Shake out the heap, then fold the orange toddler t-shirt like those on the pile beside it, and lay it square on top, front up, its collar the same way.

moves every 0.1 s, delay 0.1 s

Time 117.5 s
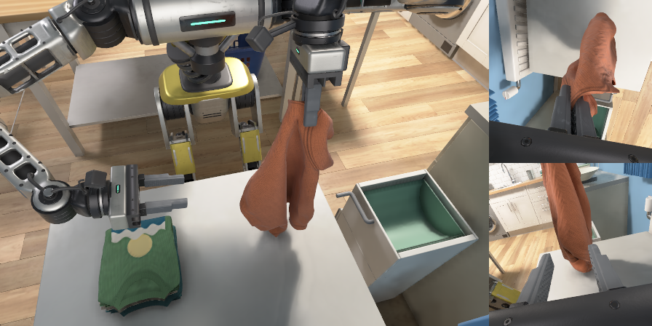C551 R474623332596517524524500403045e369594364 L528587342506596474490526596003e584554392

hold
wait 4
R502501501500501501500 L500500498500498500500
R504501501500503502500 L501499496500497500500
R505502501500505504500 L501499493500496501500
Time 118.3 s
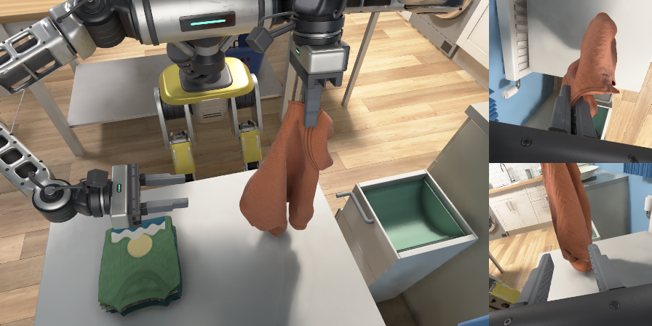C551 R475623332596518523523500403045e369594364 L528587341507596475488526596003e584554392

R506502501500507504500 L500499492500495501500
R507502500500508504500 L500499491500494501500
R507502501500509505500 L500499490500494500500
R508503501500510506500 L501499488500493500500
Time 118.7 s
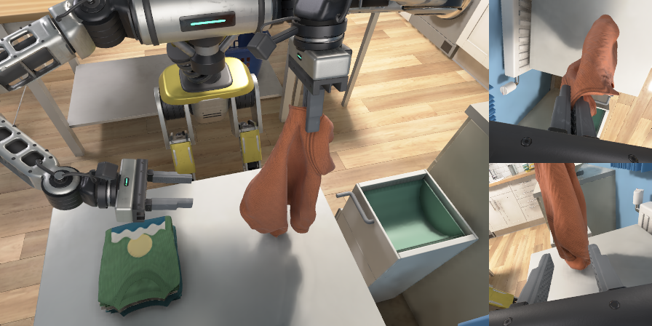C551 R477624332596524513513501401045e367593365 L529586338508597475481526595003e582553391

R509503501500511505500 L501498488499492501500
R510503501500512504500 L501498487499491501500
R511503501500512504500 L501498486499491501500
R511502501499513504500 L500498486500491501500
